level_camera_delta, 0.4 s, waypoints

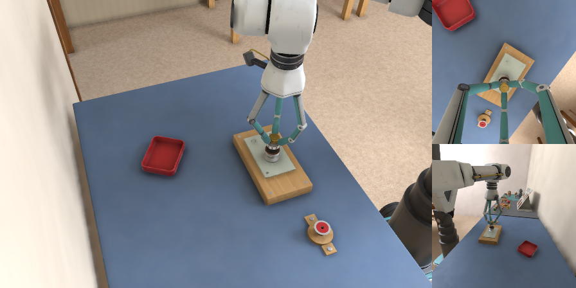R 129 659 610, 0 100 0, 94 0 34, 18, tips 0 -15 199, 14 8 199, -13 8 199. Camera 759, 0 75 67, 100 0 0

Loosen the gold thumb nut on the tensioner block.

R500498500499386501485t500515495i484490494m516491494
